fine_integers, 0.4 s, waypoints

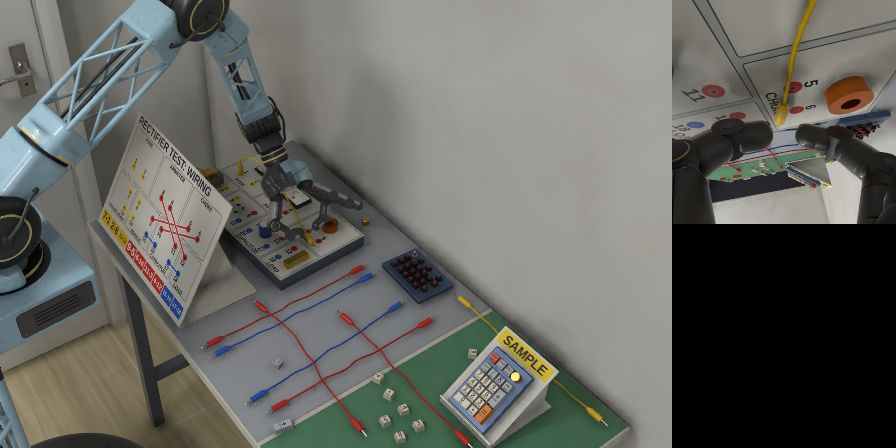R 704 -49 60, 3 -60 -80, 96 -21 19, 19, tips 0 -22 157, 30 123 158, 0 20 160, -30 123 158. Base. Camera -204 -1207 1358, 49 58 -65, 76 -64 1
70388,-4860,5980,20454,15461,-4873,1910,0,-2202,15748,3034,12339,15824,0,2038,16032,-3034,12331,15831,0,0,0

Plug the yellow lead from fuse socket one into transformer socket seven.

70561,-4937,4001,20455,15460,-4875,1937,0,-2189,15754,3034,12469,15738,0,1932,16036,-3034,12529,15641,1,0,1
